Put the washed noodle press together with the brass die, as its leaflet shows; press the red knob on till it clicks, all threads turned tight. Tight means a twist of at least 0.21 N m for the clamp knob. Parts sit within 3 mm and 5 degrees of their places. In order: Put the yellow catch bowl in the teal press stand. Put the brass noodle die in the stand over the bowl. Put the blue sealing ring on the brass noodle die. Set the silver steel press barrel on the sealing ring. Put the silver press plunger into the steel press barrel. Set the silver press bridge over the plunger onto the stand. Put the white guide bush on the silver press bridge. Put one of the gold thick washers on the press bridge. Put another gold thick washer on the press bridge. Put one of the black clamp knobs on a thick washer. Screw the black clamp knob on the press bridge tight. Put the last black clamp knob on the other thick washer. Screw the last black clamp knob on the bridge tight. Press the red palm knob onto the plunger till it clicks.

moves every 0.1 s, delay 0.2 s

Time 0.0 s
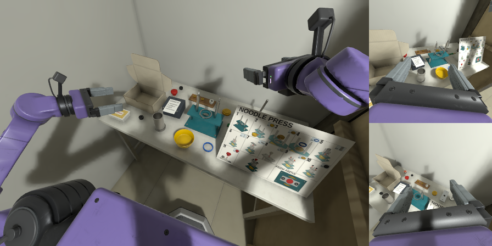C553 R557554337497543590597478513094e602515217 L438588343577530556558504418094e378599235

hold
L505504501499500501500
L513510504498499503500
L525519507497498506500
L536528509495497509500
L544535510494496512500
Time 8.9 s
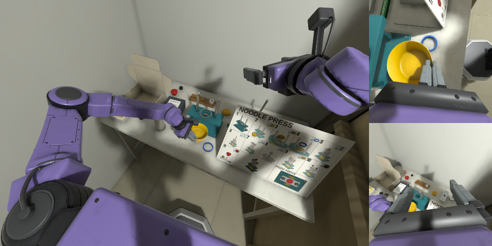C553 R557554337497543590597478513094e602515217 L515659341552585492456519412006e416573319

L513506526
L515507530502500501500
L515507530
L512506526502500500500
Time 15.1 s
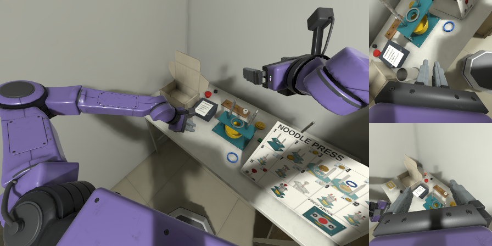C552 R557553338498542591597478513094e602515219 L511631341559579519479537410015e402562311

B563500501
B565500500
B562500500
B556500500
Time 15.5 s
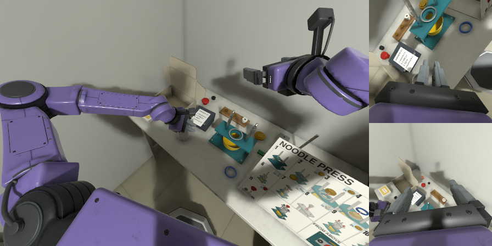C553 R557554337497543590597478513094e602515217 L511631340559579518479537410015e402562309

R500499498 B547500500
B535500500
B520500500
hold
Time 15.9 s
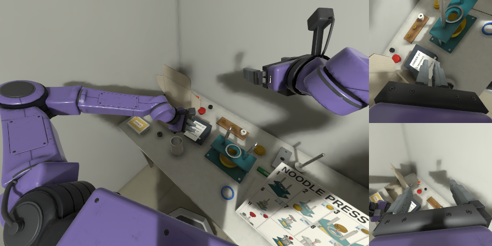C553 R557554337497543590597478513094e602514216 L511632340559579518478536409015e401562308

hold
hold
hold
hold
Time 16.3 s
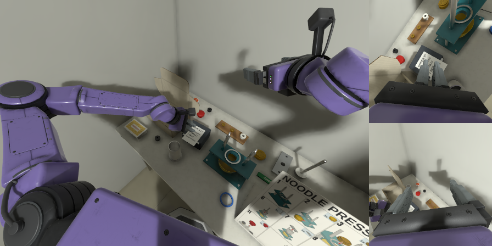C553 R557554337497543590597478513094e602515216 L511632340559579518478536409015e401562309

hold
R502503501
R507510502498501501500
R517524506495502503500e515512512
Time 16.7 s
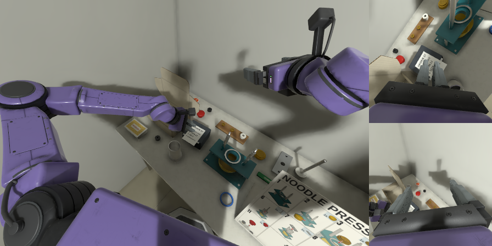C553 R557554337497543590597478513094e602515217 L511632340559579518479537409015e402562309

R529541511491503505500e524522518
R540561514487504506500e532532523
R548579511484505507500e535540524
R553594505482507507500e537547522
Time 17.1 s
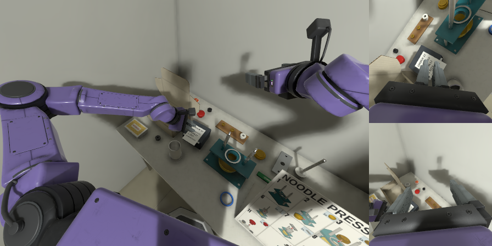C552 R561559339498546589597480512094e607518221 L511631340559579518479537410015e402562310

R556606495480508507500e537553518
R556614485479508506500e534556512
R553615475479508506500e530556505
R546609466480508505500e524552499
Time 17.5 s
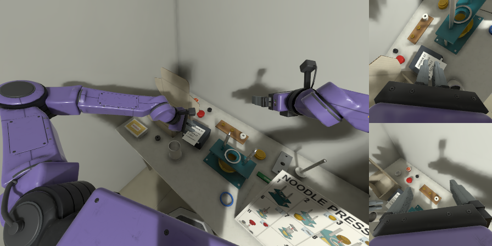C553 R579591342499564577599492508094e618533228 L511631340559579518479537410015e402562309

R538596462482507503500e519546495
R528577462484505502500e513535494
R519555470488503501500e508525496
R511531482493502501500
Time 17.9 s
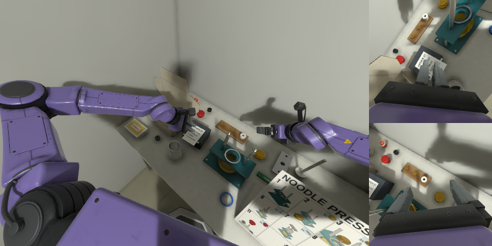C553 R596629332501581559600499500094e627552229 L511631340559579518479537410015e401562309

hold
R501503498
hold
hold
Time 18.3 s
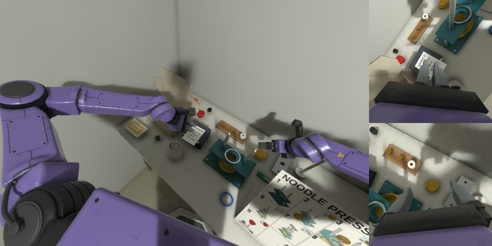C553 R602644324501587550600500497094e630558228 L511631340559579518479537410015e402562310

hold
R500508501500500500493
R500517502500500500480
R499531503
R500538505
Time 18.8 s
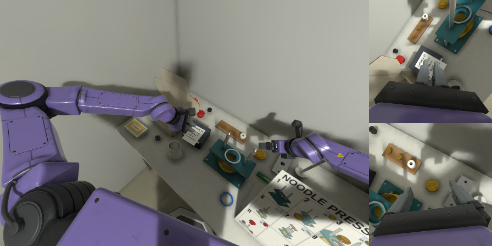C553 R602645324502587550600500497087e630558228 L511631340559579518479537410015e402562310

R500536505
R500528505
R500516503
R500508502
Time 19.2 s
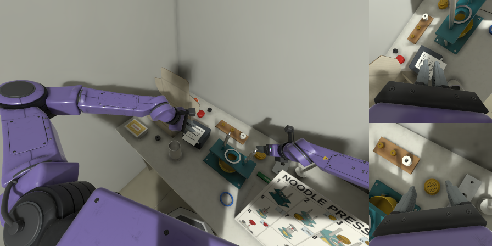C553 R601655325502587550600500497074e629562234 L511631340559579518479537410015e402562310

hold
hold
R500500500
hold
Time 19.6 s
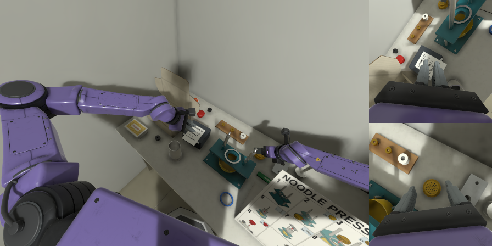C553 R602661326502587550600500496074e629564236 L511631340559579518479537410015e402562310

hold
R499506501
R499512503
R500518505
R500520505
R501519505
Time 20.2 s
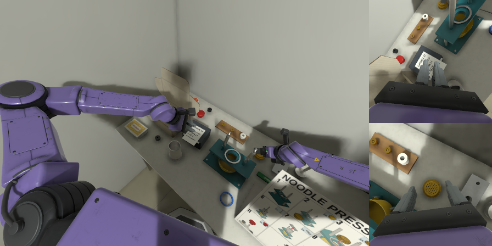C553 R601662327502587550600500497074e628565238 L511631340559579518479537410015e402562310

R500515504
R500510503
R500506501
hold
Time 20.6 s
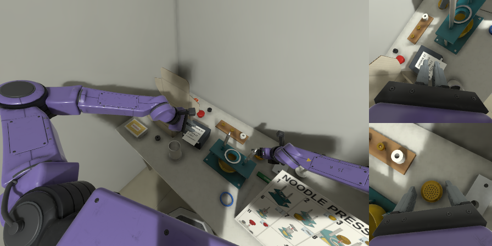C553 R601669329501587550600500497074e627569241 L511631340559579518479537410015e402562309

hold
hold
R500499500500500499460
R500500500500500499460
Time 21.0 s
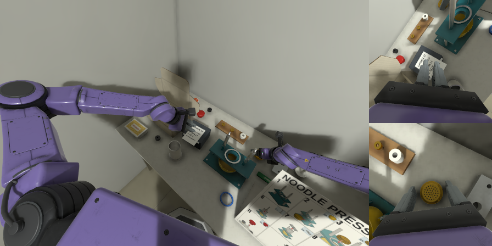C553 R601671329502587550600500497074e627570242 L511631340559579518479537410015e402562310

R500500500500500500460
R500500500500500500490
R500500500500500500490
R500500500500500500490
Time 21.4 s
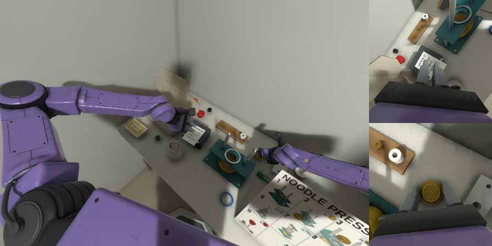C553 R602670329502587550600500497056e627570242 L511631340559579518479537410015e402562310

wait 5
R499490500
R498479500500501500500
R492463500500503500500
R486453499500505500500
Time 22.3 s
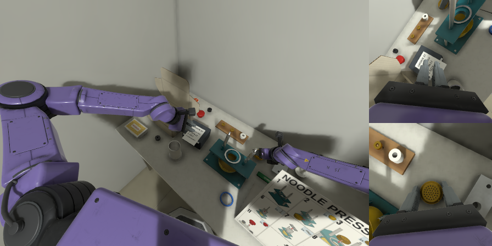C553 R601670329502587550600500497056e627569242 L511631340559579518479537410015e402562309

R477446498500507500500
R472442498500509500500
R468441498500511500500
R467440498500511500500
